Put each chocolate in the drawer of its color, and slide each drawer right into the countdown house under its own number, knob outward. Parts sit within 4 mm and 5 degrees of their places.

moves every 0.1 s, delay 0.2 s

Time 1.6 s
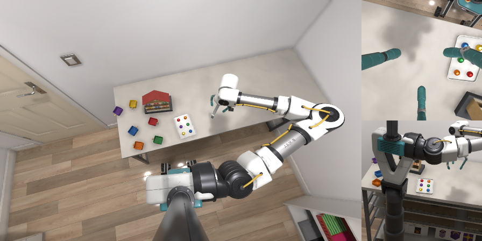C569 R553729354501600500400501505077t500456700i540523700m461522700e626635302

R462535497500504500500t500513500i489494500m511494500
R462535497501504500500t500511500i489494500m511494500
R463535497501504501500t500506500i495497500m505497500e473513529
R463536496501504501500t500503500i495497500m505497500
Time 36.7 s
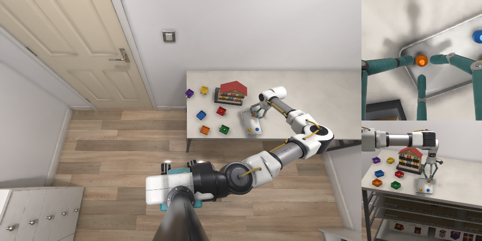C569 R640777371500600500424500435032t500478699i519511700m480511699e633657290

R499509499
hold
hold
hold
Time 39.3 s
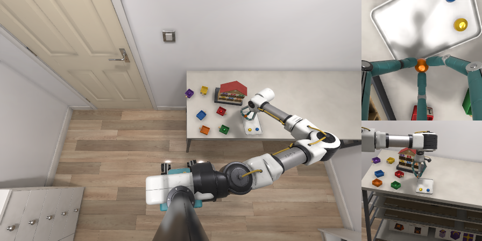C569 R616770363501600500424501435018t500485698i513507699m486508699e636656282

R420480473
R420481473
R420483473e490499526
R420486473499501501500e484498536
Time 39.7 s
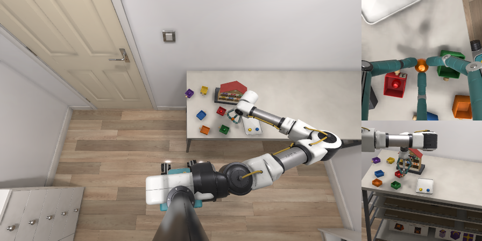C569 R589763354501600501424501435018t500485698i513507699m486508699e636655284

R421492474499502501500e480500541
R427504477500503501500e477505543
R436516480500505501500
R455524486500506501500
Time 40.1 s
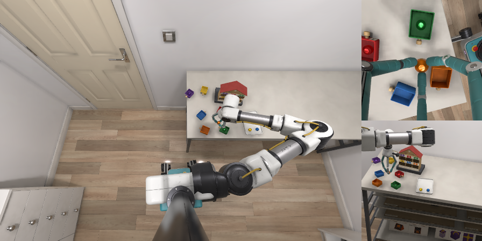C569 R562758345501600500423501436018t500485698i513507699m486508699e631655296

R473524491500506501500
R488516496
R496508497
hold
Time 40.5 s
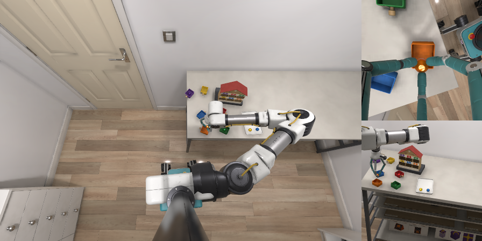C569 R545765340500600500419500441018t500485698i513507699m486508699e624659309

hold
hold
hold
hold
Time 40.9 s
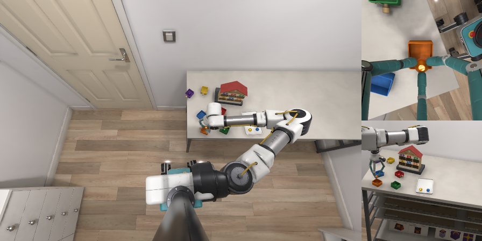C569 R544767339500600500419500442018t500485698i513507699m486508699e623660309

R500510500
R501521500500499499500t500504499i491496497m508495498
R501527500
R500523500
R499515499
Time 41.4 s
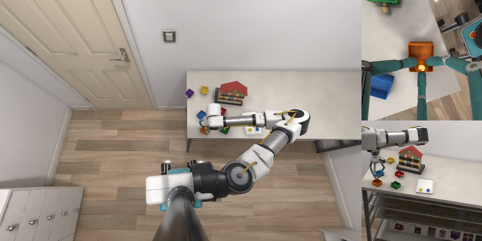C569 R544771340500600500419500442018t500484698i513507699m486508699e622662310

R499509498t500504499i493497498m506497498
Rt500501499i498499499m502499499
R499501499t500499500i501500500m499500500
Rt500499500i501501500m499501500
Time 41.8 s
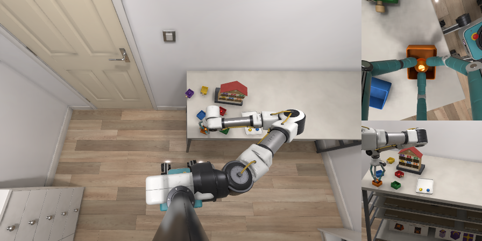C569 R544777340501600500419500441018t500484698i513507699m486508699e621665311

Rt500498500i502501500m498501500
Rt500498500
hold
Ri502501500m499501500
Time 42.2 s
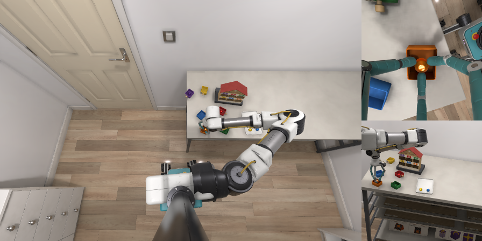C569 R544778340501600500419500441023t500482698i515508699m484509699e621665311

Rt500499501m499501500
Ri502501500
Rt500499501
hold
R499498499
R499495499
R500491499t500497500i502502500m498501500
R503481499500499500500
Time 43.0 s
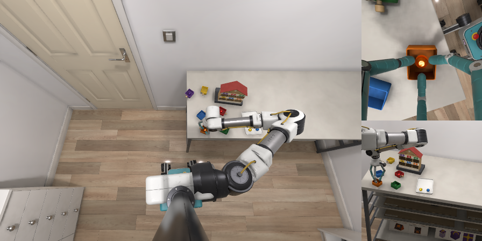C569 R544777340501600500419500441028t500480700i518510699m483510700e621665311

R510472499500497500500m498501500e513482486
R528465500500496500500
R547465500500495500500
R565472501500495500500
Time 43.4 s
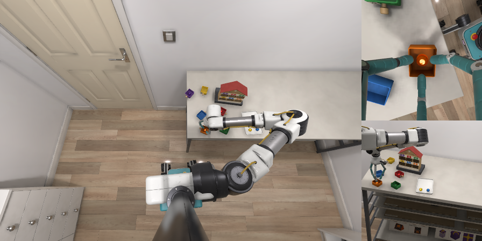C569 R545772340500600500420500440033t500477700i520512699m481511700e623663309

R575482501500495500500
R579493501500496500500
R580501501500497500500
R580506500500497499500
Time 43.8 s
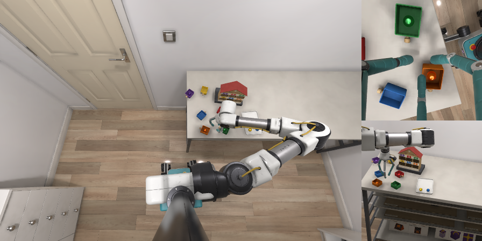C569 R565763341500600500424500436033t500477700i520512699m480511700e634657291

R580509500
R580510500500497499500
R580510500
R581510500500498499500
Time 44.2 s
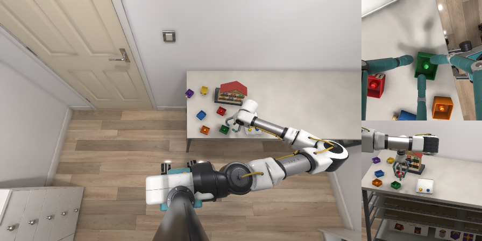C569 R593764341499600500426500433033t500477700i520512699m480511700e640656271

R580511500500498499500e501501481
R575511500501497499500e500503490
R566512500e500503496
R551512499501498499500
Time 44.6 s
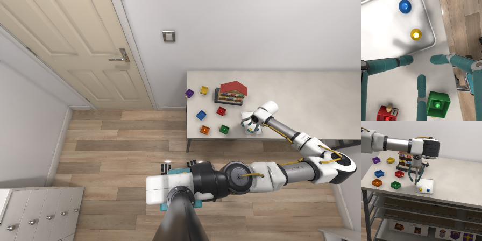C569 R621769342499600499428499431033t500477700i520512699m480511700e641655262

R535511499
R519507499500499499500
hold
hold
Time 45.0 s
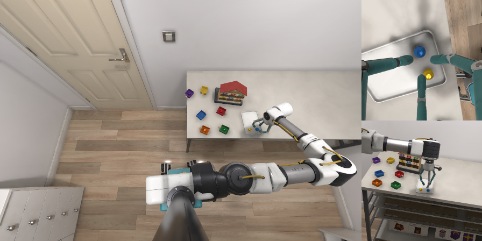C569 R640773342499600500430500429033t500477700i520512699m480511700e641656260

hold
hold
R498506499
R497514499
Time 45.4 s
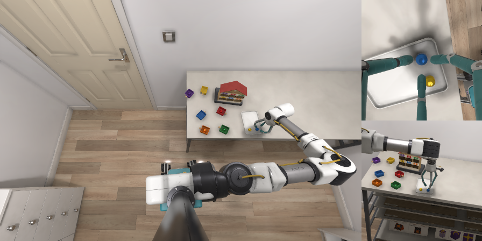C569 R643774342500600500430500429033t500477700i520512699m480511700e641656261

R498520499
R498519500
R499514499
R498508499
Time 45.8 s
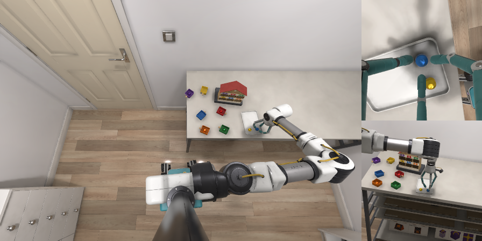C569 R642778342500600500430500429033t500477700i520512699m480511700e641656264

R499503498
hold
R499499499
Rt500503500i498498500m503499500
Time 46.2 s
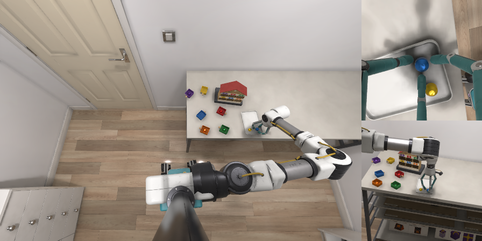C569 R642783342500600500430500429033t500477700i520512699m480511700e640656266

Rt500505500i496497500m504497500
Rt500505500m504497500
Rt500505500i496498500m504497500
Rt500505500i496498500m505498500
Rt500505500i496498500m505498500
